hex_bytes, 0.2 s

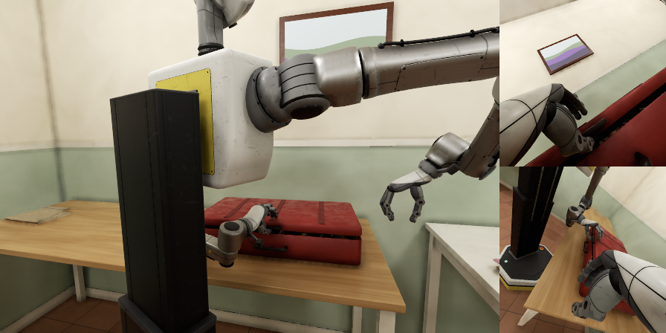R 455 276 781, 0 100 0, -89 0 46, 39, tips 14 23 134, 25 78 135, 6 79 135, -12 79 132. L 76 362 990, 48 56 68, -32 83 -46, 43, tips 14 -21 134, 24 -80 135, 6 -80 135, -11 -81 132. Base. Camera 509, 0 14 99, 100 2 0

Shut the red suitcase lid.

8008008008008008009ED80080080080080080080080080080080080080082181380F7FE803981800800800800800800800800800800800800800800800
